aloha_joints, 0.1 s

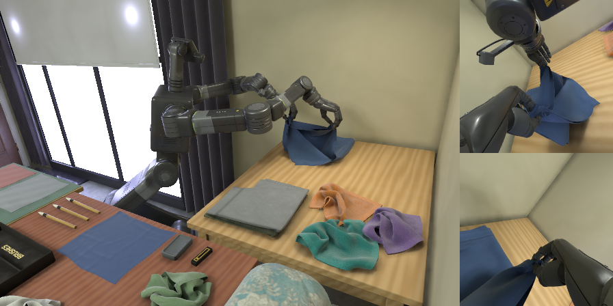R joints 105 24 -82 70 -129 78 -118, 721 -156 945, 14 -4 -99, 96 -25 14, 0, tips 16 54 118, 24 62 126, 3 56 123, -13 54 122, -27 55 109. L joints 103 19 -79 101 52 -82 66, 564 -29 949, 17 -4 -99, -95 26 -17, 1, tips 13 -44 121, 16 -60 125, 5 -60 125, -13 -56 122, -27 -57 109. Torso joints 173. Base. Camera 186 -1423 1413, 6 92 -40, 99 -10 -7
[1.798, 0.335, -1.372, 1.769, 0.905, -1.437, 1.155, 0.01, 0.013, -0.044, 0.121, 0.016, -0.060, 0.125, 0.005, -0.060, 0.125, -0.013, -0.056, 0.122, -0.027, -0.057, 0.109, 1.829, 0.416, -1.435, 1.219, -2.254, 1.359, -2.062, 0.00, 0.016, 0.054, 0.118, 0.024, 0.062, 0.126, 0.003, 0.056, 0.123, -0.013, 0.054, 0.122, -0.027, 0.055, 0.109, 0.173, 0.000, 0.000, 0.000]

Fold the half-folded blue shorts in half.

[1.794, 0.347, -1.372, 1.763, 0.904, -1.431, 1.147, 0.00, 0.021, -0.078, 0.101, 0.020, -0.037, 0.115, 0.005, -0.049, 0.120, -0.013, -0.055, 0.122, -0.027, -0.057, 0.109, 1.827, 0.393, -1.436, 1.188, -2.252, 1.346, -2.075, 0.00, 0.021, 0.078, 0.102, 0.019, 0.035, 0.115, 0.005, 0.049, 0.121, -0.013, 0.054, 0.122, -0.027, 0.056, 0.110, 0.173, 0.000, 0.000, 0.000]
